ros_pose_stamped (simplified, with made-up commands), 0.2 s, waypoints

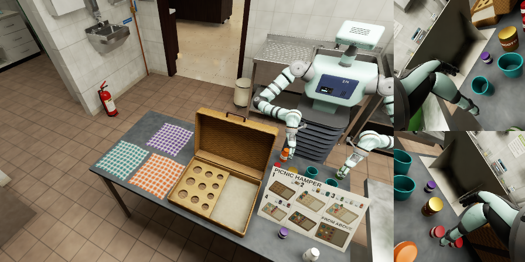R 470 -119 987, -1 -1 -100, 95 32 -1, 81, tips 13 -10 103, 18 89 104, 3 90 105. L 465 164 978, -1 0 -100, -96 27 1, 81, tips 13 10 103, 18 -89 104, 3 -90 105. Base. Camera 1397 -159 1944, -60 -38 -70, -50 87 -5
right_pose: {position: {x: 0.4700, y: -0.1188, z: 0.9874}, orientation: {x: -0.585, y: -0.811, z: 0.005, w: 0.000}}
right_gripper: {position: 0.0806}
right_thumb: {thumb_x: 0.0127, thumb_y: -0.0104, thumb_z: 0.1033}
right_index: {index_x: 0.0178, index_y: 0.0891, index_z: 0.1042}
right_middle: {middle_x: 0.0034, middle_y: 0.0897, middle_z: 0.1052}
left_pose: {position: {x: 0.4650, y: 0.1642, z: 0.9784}, orientation: {x: 0.604, y: -0.797, z: -0.001, w: 0.003}}
left_gripper: {position: 0.0806}
left_thumb: {thumb_x: 0.0127, thumb_y: 0.0103, thumb_z: 0.1033}
left_index: {index_x: 0.0178, index_y: -0.0890, index_z: 0.1043}
left_middle: {middle_x: 0.0034, middle_y: -0.0895, middle_z: 0.1053}
base: {forward: 0.0000, left: 0.0000, turn_left: 0.000}

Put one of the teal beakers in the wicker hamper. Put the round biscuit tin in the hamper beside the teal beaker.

right_pose: {position: {x: 0.4880, y: -0.0914, z: 0.9659}, orientation: {x: -0.578, y: -0.816, z: 0.000, w: -0.002}}
right_thumb: {thumb_x: 0.0126, thumb_y: -0.0103, thumb_z: 0.1033}
right_index: {index_x: 0.0178, index_y: 0.0890, index_z: 0.1043}
right_middle: {middle_x: 0.0034, middle_y: 0.0896, middle_z: 0.1053}
left_pose: {position: {x: 0.4793, y: 0.1534, z: 0.9528}, orientation: {x: 0.608, y: -0.794, z: 0.002, w: 0.000}}
base: {forward: 0.0000, left: 0.0001, turn_left: 0.000}
